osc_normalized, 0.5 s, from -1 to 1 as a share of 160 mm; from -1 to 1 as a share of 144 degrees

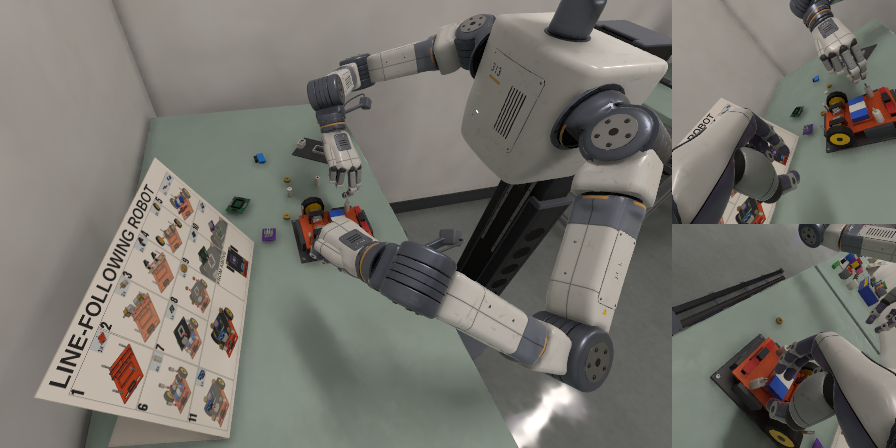R 447 -52 112, 9 5 -100, -24 97 2, 30, tips 15 24 124, 24 70 125, 7 69 126, -10 40 66, -21 39 60. L 537 210 187, 13 -31 -94, -36 87 -34, 11, tips 15 -29 124, 15 -66 126, 6 -43 75, -10 -40 65, -21 -39 59. Base. Camera 646 549 657, -20 -65 -73, -97 25 4

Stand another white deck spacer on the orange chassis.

[0.512, -0.499, -0.159, -0.001, 0.033, -0.257, 0.36, 0.000, 0.000, 0.000, 0.000, 0.000, 0.000, 0.000, 0.000, 0.000, 0.000, 0.000, 0.000, 0.000, 0.000, 0.000, 0.000, 0.000, 0.000, 0.000, 0.000, 0.000, 0.77, 0.000, 0.000, 0.000, 0.000, 0.000, 0.000, 0.000, 0.000, 0.000, 0.000, 0.000, 0.000, 0.000, 0.000, 0.000, 0.000, 0.000, 0.000]
